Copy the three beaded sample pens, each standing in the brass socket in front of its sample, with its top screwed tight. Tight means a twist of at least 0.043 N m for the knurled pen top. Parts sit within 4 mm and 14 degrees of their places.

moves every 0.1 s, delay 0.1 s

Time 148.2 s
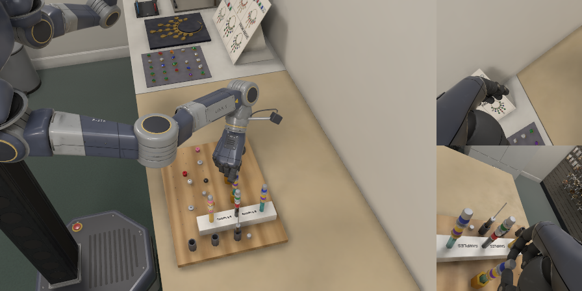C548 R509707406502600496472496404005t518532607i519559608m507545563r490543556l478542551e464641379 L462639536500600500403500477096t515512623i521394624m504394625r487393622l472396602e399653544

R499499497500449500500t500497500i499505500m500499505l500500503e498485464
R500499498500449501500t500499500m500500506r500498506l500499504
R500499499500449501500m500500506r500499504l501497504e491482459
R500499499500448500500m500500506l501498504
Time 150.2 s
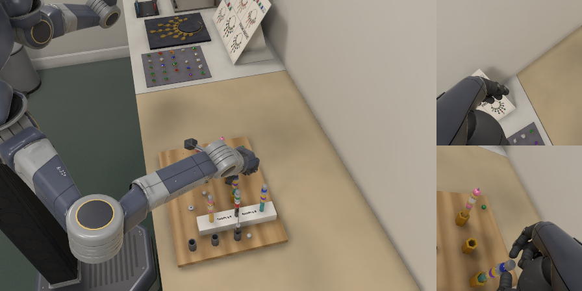C548 R511706406499600503548497588011t518528607i518565608m507543574r490540566l478539559e445642328 L462639536500600500403500477096t515512623i521394624m504394625r487393622l472396602e399653544

R498500501499453500500
R498499501499449500500
R498499501499449500500e534487557
R498498501500452500500
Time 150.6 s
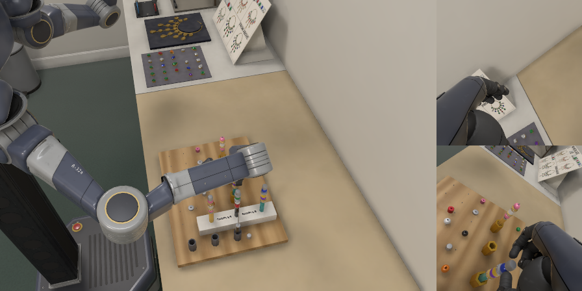C548 R510706406497600502479497598011t518528607i518565608m507543574r490540566l478539559e454650343 L462639536500600500403500477096t515512623i521394624m504394625r487393622l472396602e399653544

R499497501499459500500
R498498500499470500500
R498498499499484500500
hold
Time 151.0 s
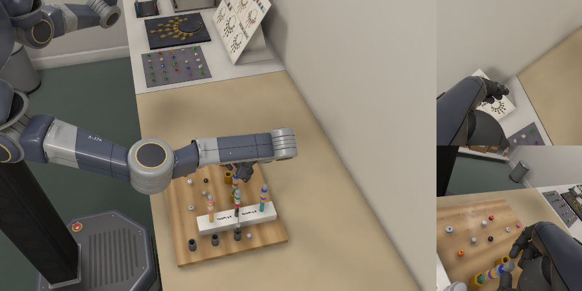C548 R510706407495600501427496568011t518528607i518565608m507543574r490540566l478539559e463645368 L462639536500600500403500477096t515512623i521394624m504394625r487393622l472396602e399653544

hold
hold
Rt499505500i500495500
R498499500
